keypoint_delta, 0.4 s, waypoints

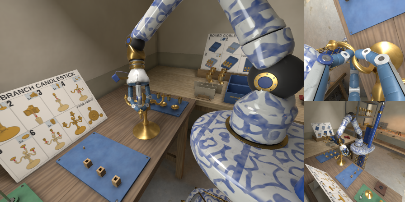R -59 298 467, 3 88 -48, -8 48 87, 4, tips 0 -9 146, 8 5 146, -10 6 146. Base. Camera 1274, -2 50 87, 100 5 0

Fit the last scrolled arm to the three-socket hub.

R514503511485490483490509517t500524485i472484477m529482476 B500500500
